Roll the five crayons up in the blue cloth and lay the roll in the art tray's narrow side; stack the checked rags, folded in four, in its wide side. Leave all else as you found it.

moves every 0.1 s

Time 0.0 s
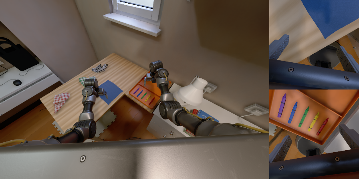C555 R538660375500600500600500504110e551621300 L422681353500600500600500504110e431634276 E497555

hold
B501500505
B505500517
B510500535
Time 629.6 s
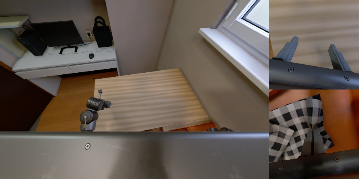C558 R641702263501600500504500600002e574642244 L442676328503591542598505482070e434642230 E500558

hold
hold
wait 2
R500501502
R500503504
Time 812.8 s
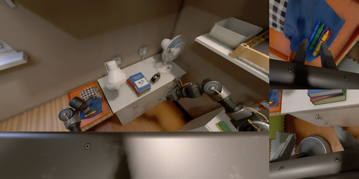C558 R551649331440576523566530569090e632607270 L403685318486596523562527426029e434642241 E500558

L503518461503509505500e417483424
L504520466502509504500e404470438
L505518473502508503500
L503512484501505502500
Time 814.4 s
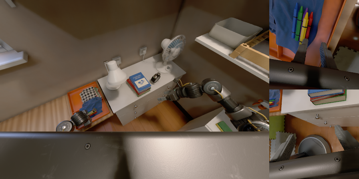C558 R551649331440576524566530569090e633607270 L405693303482594529548534419029e394629216 E500558

L499502502498500499496
L499506503496500498500
L499510504494500496500
L498513506493501496496
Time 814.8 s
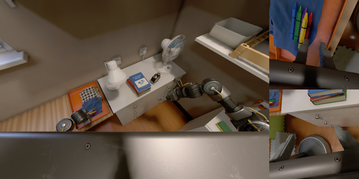C558 R551649331440576524566530569090e632607270 L405695304484595526549530418025e403634219 E500558

L498515506493501496500
L497515506493501496496
L498515505494500496500
L499514504495500497496
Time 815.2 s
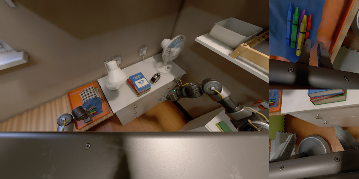C558 R551649331440576524566530569090e633607270 L404701307491598516549518415017e411638228 E500558

L499512502495500498500
L499510501496500498497
L499509501
L499507501499500499497
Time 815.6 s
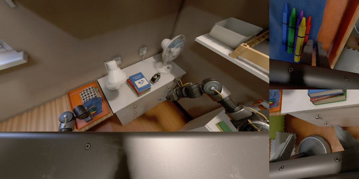C558 R551649331440576524566530569090e632607270 L403706307494599511550512414009e411639233 E500558

L499505500499500500500
L500504500499500500497
L500503500
L500502500
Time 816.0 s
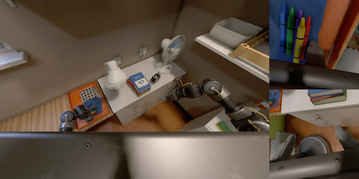C558 R551649331440576524566530569090e633607270 L403708307494599509550511414000e410638234 E500558

L500501500500500499500
hold
hold
hold
L500501500
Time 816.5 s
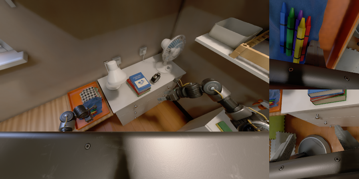C558 R551649331440576524566530569090e632607270 L403708308495599509550511414000e410639234 E500558

L500502500500500500510
L500502500499500500508
L500501500499500500510
L499502501
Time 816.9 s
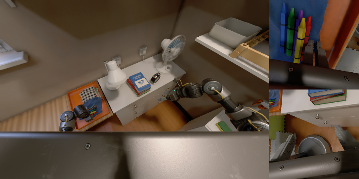C558 R551649331440576524566530569090e632607270 L403708308495599509550510414006e410639235 E500558

L499502502499500500510
L499502502
L499502501499500499505
L498502502
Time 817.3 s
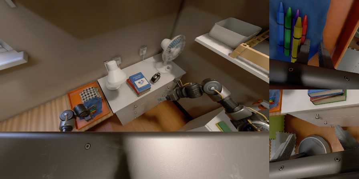C558 R551649331440576524566530569090e632607270 L402708309496600508550509414020e410639237 E500558

L498502502499500499506
hold
L499502501
hold
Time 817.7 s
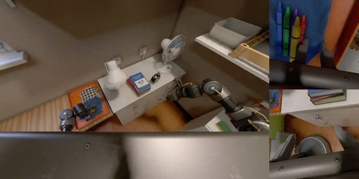C558 R551649331440576524566530569090e632607270 L402708309496600507550508414026e411639238 E500558

hold
hold
L499502501500500500505
L499502501500500500510
L498502502
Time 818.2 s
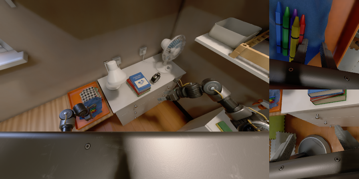C558 R551649331440576524566530569090e632607270 L402708309497600507550508414029e411639239 E500558

L499502501499500500506
L499502501
L499502500499500500505
L499502501
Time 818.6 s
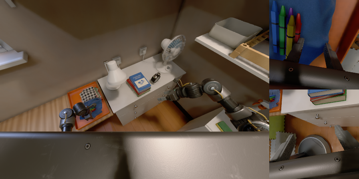C558 R551649331440576524566530569090e632607270 L402708310497600506550507414046e411639241 E500558

L499502501499500500505
L498502501
L499502501500500499505
hold
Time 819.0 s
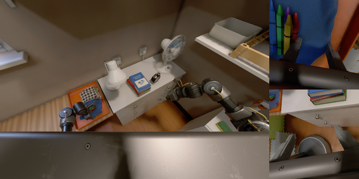C558 R551649331440576524566530569090e632607270 L401708311497600505550506414055e412639242 E500558

L499502500499500500500
hold
hold
hold
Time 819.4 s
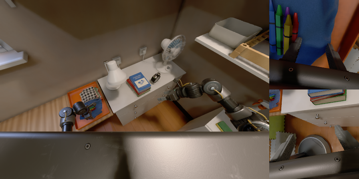C558 R551649331440576524566530569090e632607270 L401708311498600504550505414056e412639243 E500558

L500501499501500500504
L500501499501500500508
L501502498500500500500
L501502496499500500507
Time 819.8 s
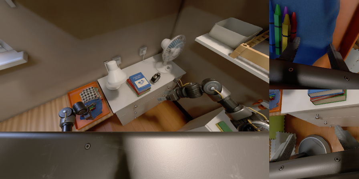C558 R551649331440576524566530569090e632607270 L401707311498600505550505414063e412639243 E500558

L502502496
L502502497
hold
hold
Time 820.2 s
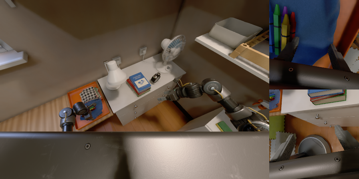C558 R551649331440576524566530569090e632607270 L402708310498600504550504414067e413640243 E500558

hold
L500499498500500500497
L501496497
L501492498501500501496
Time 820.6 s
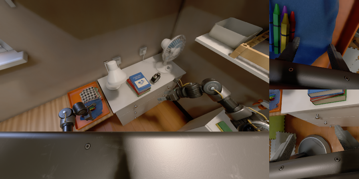C558 R551649331440576523566530569090e633607270 L402707309498600504550504414063e414640243 E500558

L501489498501501501496e518503503
L501488498502504501496e522504503
L501487499502508502496e523503503
L501487499502512503496e522503501
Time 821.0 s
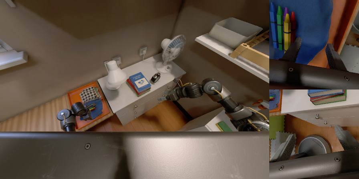C558 R551649331440576524566530569090e632607270 L402702309496600507543508410055e422641244 E500558

L501487499502515503496e521503500
L501489498503516504500e514502495
L500491498503515504500e505501490
L500495497502514504500e494500483
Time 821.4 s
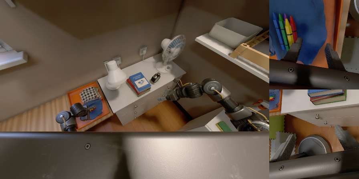C558 R551649331440576523566530569090e632607270 L403697308493599512523513403052e428642242 E500558

L501496498502514504500e486498480
L501498497502514505500e481497476
L501498497502513505497
L501498496501513504500
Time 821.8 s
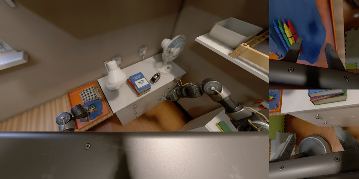C558 R551649331440576523566530569090e632607270 L403696307489598515505516401052e421641233 E500558

L502498497501513504496
L502499497502514504500
L501499496502514505500
L501499496502513504500
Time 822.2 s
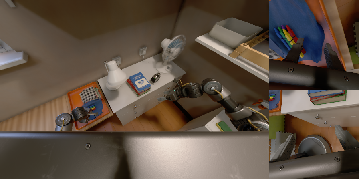C558 R551649331440576524566530569090e632607270 L404696305486597520482517403048e408637226 E500558

L502499496501513504500
L502499497501514504497
L502499497501513505500
L502499497502513505500
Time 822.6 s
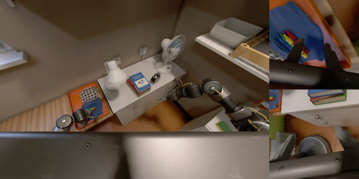C558 R551649331440576523566530569090e632607270 L405695304483596524464517408045e394631223 E500558

L502499497502514504500
L501499498502514504500
L501500498501513504500
L501501498501513505500
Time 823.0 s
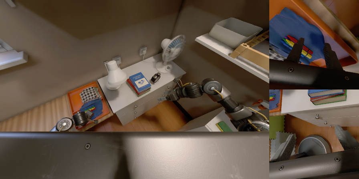C558 R551649331440576524566530569090e633607270 L406695303483594529446516417045e381623223 E500558

L502501499501514506497
L501502499500514507500
L501503499500514507500
L500505498500515507500
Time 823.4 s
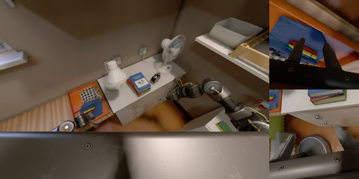C558 R551649331440576524566530569090e632607270 L406696303480592533431511428042e372617229 E500558

L500505499500514507500
L500505499500513507500
L501504499501512506500
L500503499501511506500
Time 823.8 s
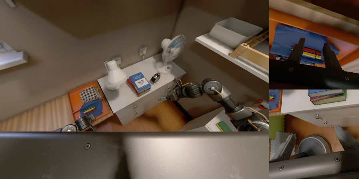C558 R551649331440576524566530569090e632607270 L406698302478590537418503443042e367613235 E500558

L500502500500509505500
L500501500500505503500
L500500500
hold
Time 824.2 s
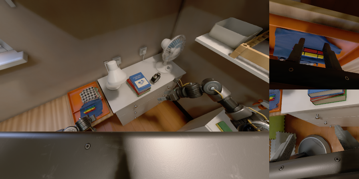C558 R551649331440576524566530569090e633607270 L406699302477589539414500450042e366612238 E500558

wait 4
L501500500
hold
hold
hold
L500504502500501500496
L500509505
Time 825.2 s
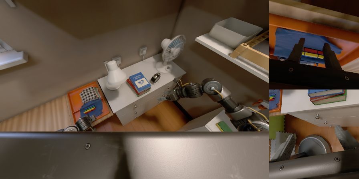C558 R551649331440576524566530569090e632607270 L406699302477589539414500449042e367613238 E500558

L500513507500500500496
L499514507
L499512505
L499509503
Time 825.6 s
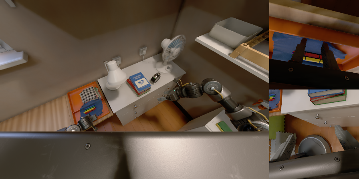C558 R551649331440576523566530569090e632607270 L406704305477589539414500450035e369616239 E500558

L499506501
L499505501
L499504501
L500503501
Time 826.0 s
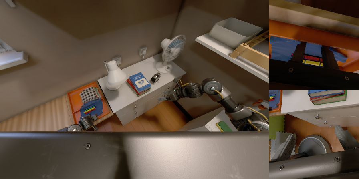C558 R551649331440576524566530569090e633607270 L406707306477589539414500450035e370616239 E500558

hold
L500502500500500500496
hold
hold
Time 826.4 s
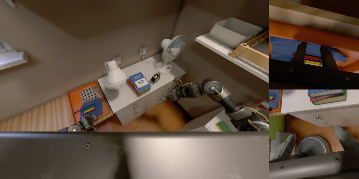C558 R551649331440576524566530569090e632607270 L406707306477589539414500450031e370617240 E500558

hold
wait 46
L499502500500500500496
hold
hold
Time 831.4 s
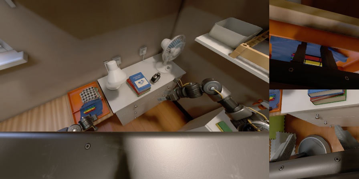C558 R551649331440576524566530569090e632607270 L406707306477589540414500450030e370616239 E500558

L499502500499500500506
L499502500499500500508
L499502500500500500490
hold
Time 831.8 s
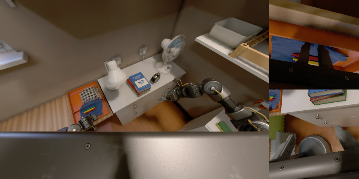C558 R551649331440576524566530569090e632607270 L405707306477589539414500450016e370616239 E500558

L500502499500500500509
hold
hold
L499502499499500501496
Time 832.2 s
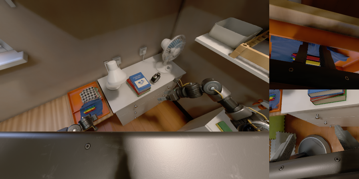C558 R551649331440576524566530569090e632607270 L406707306477589540414501450025e370616239 E500558

hold
hold
hold
L500502499500500500497
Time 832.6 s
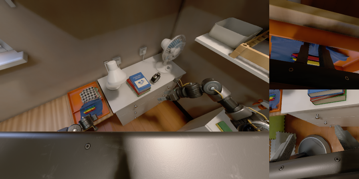C558 R551649331440576524566530569090e632607270 L405707306477589539414500450021e370617239 E500558

hold
hold
hold
L499502500499500500496
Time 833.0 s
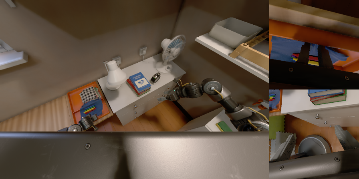C558 R551649331440576524566530569090e632607270 L406707306477589540414500450015e370617240 E500558

hold
hold
hold
L500502499500500500496
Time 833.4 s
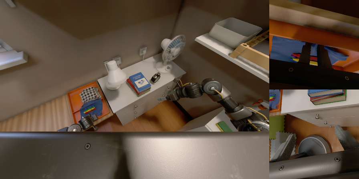C558 R551649331440576524566530569090e632607270 L405707306477589539414500449011e370617240 E500558

hold
hold
hold
L499502499499501500497
hold
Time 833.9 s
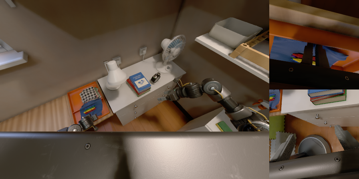C558 R551649331440576524566530569090e632607270 L405707306477589539414500450008e370616240 E500558

hold
hold
L500502499500500500497
hold
